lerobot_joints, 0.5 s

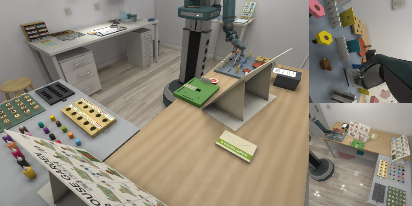R joints -66 58 106 -32 -47, 313 535 865, 53 11 -84, -21 98 0, 1, tips 15 39 124, 24 55 125, 6 54 125. Torso joints 749. Base. Camera 1551 794 1357, -60 -51 -62, -63 77 -2
{"j1.pos": -66.0, "j2.pos": 58.2, "j3.pos": 106.0, "j4.pos": -32.3, "j5.pos": -47.3, "grip.pos": 1, "thumb_x.pos": 15.2, "thumb_y.pos": 39.0, "thumb_z.pos": 124.1, "index_x.pos": 23.8, "index_y.pos": 55.3, "index_z.pos": 125.3, "middle_x.pos": 6.2, "middle_y.pos": 53.8, "middle_z.pos": 125.2, "t1.pos": 748.6, "forward.pos": 0.0, "left.pos": 0.0, "turn_left.pos": 0.0}

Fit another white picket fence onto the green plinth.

{"j1.pos": -66.3, "j2.pos": 54.2, "j3.pos": 113.3, "j4.pos": -35.8, "j5.pos": -47.7, "grip.pos": 0, "thumb_x.pos": 15.4, "thumb_y.pos": 44.4, "thumb_z.pos": 122.5, "index_x.pos": 23.2, "index_y.pos": 52.3, "index_z.pos": 124.3, "middle_x.pos": 6.0, "middle_y.pos": 52.5, "middle_z.pos": 124.1, "t1.pos": 748.4, "forward.pos": 0.0, "left.pos": 0.0, "turn_left.pos": 0.0}
